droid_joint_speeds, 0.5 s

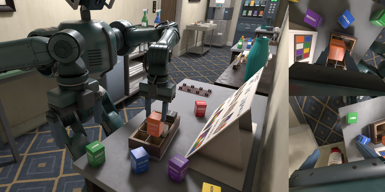R joints 124 76 -110 113 -78 99 -144, 382 -367 220, 1 0 -100, 0 100 0, 110. L joints 102 -9 -99 65 -75 85 -10, 458 -117 161, 0 0 -100, -99 -13 0, 46. Torso joints 355. Base. Camera 732 -622 516, -48 76 -44, 84 55 2

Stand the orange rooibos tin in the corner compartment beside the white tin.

[0.00, 0.00, 0.00, 0.00, 0.00, 0.00, 0.00, 0.00, -0.09, -0.01, -0.06, 0.01, -0.06, -0.09, 0.01, 0.63, 0.000, 0.000, 0.000, 0.000]
